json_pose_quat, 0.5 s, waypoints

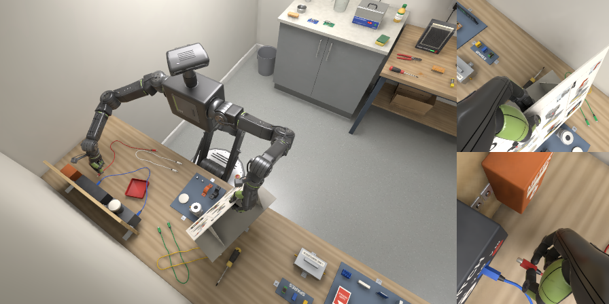R 584 -322 66, 20 53 -83, 6 -85 -52, 1, tips 19 35 107, 19 57 107, 6 45 62, -10 44 55, -23 42 51. L 413 502 404, 22 -66 -72, -49 -71 50, 0, tips 15 -43 121, 19 -56 124, 5 -54 122, -10 -44 56, -22 -42 51. Base. Camera 691 735 1364, -41 -33 -85, -56 83 -5
{"right": {"position": [0.584, -0.322, 0.066], "rotation": [0.275, -0.956, -0.001, -0.107], "gripper": 0.001, "thumb": [0.019, 0.035, 0.107], "index": [0.019, 0.057, 0.107], "middle": [0.006, 0.045, 0.062], "ring": [-0.010, 0.044, 0.055], "little": [-0.023, 0.042, 0.051]}, "left": {"position": [0.413, 0.502, 0.404], "rotation": [0.322, 0.904, -0.203, 0.196], "gripper": 0.000, "thumb": [0.015, -0.043, 0.121], "index": [0.019, -0.056, 0.124], "middle": [0.005, -0.054, 0.122], "ring": [-0.010, -0.044, 0.056], "little": [-0.022, -0.042, 0.051]}, "base": [0.000, 0.000, 0.000]}

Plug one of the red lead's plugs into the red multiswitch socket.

{"right": {"position": [0.621, -0.322, 0.064], "rotation": [0.273, -0.958, -0.007, -0.083], "gripper": 0.000, "thumb": [0.021, 0.050, 0.099], "index": [0.022, 0.042, 0.097], "middle": [0.006, 0.045, 0.061], "little": [-0.022, 0.042, 0.051]}, "left": {"position": [0.414, 0.503, 0.405], "rotation": [0.324, 0.903, -0.202, 0.196], "thumb": [0.019, -0.088, 0.084], "index": [0.020, -0.037, 0.114], "middle": [0.005, -0.034, 0.109], "little": [-0.021, -0.041, 0.052]}}
